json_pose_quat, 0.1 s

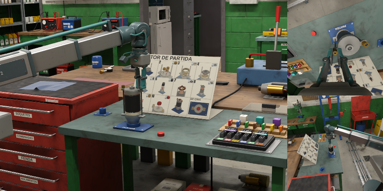R 449 669 1072, 0 0 -100, -97 26 0, 12. Base. Camera 1421 -1046 1480, -48 85 -22, 88 48 -3
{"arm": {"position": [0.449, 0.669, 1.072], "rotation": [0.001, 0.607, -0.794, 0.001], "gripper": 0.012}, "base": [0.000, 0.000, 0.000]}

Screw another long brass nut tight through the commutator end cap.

{"arm": {"rotation": [0.001, 0.588, -0.809, 0.001], "gripper": 0.000}}
